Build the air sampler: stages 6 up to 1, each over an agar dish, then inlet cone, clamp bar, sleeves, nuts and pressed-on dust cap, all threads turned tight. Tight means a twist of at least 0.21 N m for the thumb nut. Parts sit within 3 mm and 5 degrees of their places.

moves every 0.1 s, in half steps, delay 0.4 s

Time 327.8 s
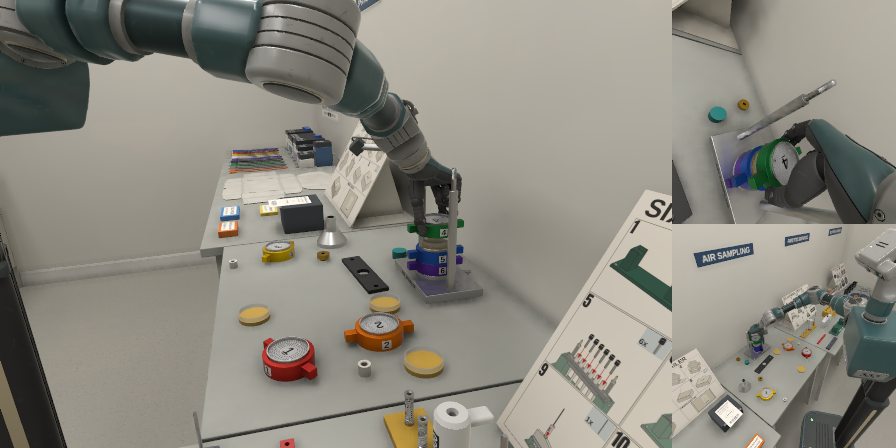C518 R542567448512598488568500573068t515507625i523591626m506590625r490543556l478542551e492489363

R497508500
hold
hold
Rt500514499i500496500m500490499
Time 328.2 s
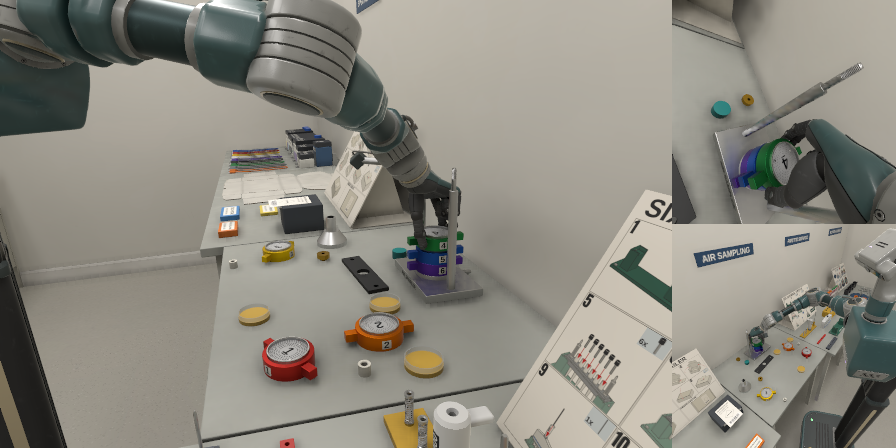C518 R542572448512598488569500573068t515507625i523591626m506590625r490543556l478542551e492492364

Rt500505500i500499500m500497500
Rt500499500i500501500m500501500
R497496500t500499500
R496480499t500498500i500502500m500502500
R497456500t500498500i500503500m500502500
R496424499500496500500t500493500i500506500m500506500r500499501l500499501
R494398498502488501500t500491500m500507500r500499502l500500503
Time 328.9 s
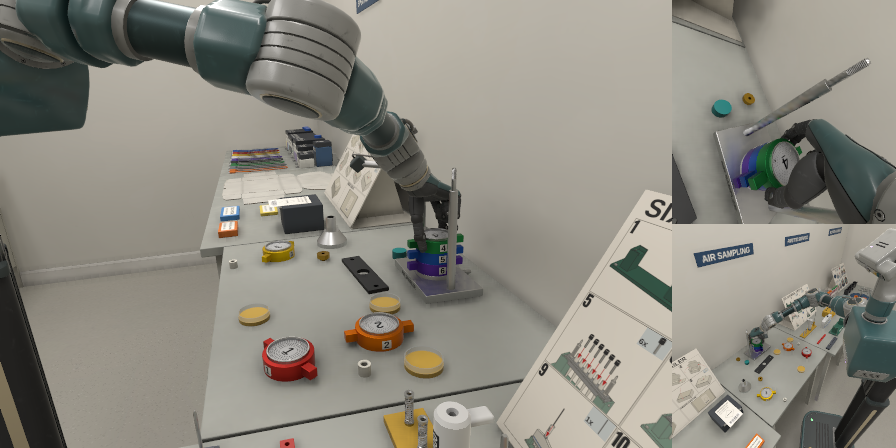C518 R542573448513598488569500573070t515506624i524591626m506591625r490543556l478542551e492493365

R484396491505472504500i500505500r500499505l500499504e490450457
R466412484505460507500i500502500r500497505l501498506
R433460473505462507500i500500499r500498506
R403508465503472505500l500499502
